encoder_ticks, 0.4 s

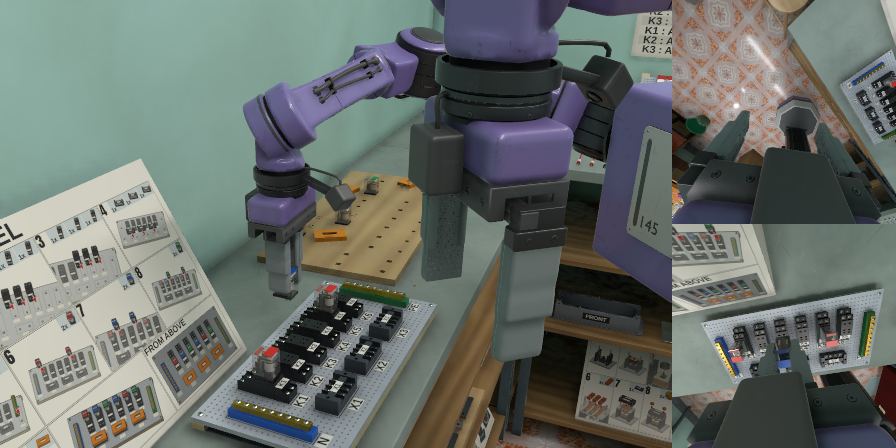R joints 109 36 70 82 -41 -103 115, 574 -190 130, -1 -1 -100, -64 -77 1, 20. L joints 155 16 20 74 11 -105 47, 542 249 330, 0 0 -100, 0 -100 0, 94. Torso joints 722. Camera 743 604 549, -26 -88 -39, -96 29 1
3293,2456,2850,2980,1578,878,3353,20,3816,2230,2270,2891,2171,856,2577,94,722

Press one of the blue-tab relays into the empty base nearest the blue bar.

3265,2352,2856,2897,1577,903,3364,0,3816,2229,2270,2892,2172,857,2578,94,722
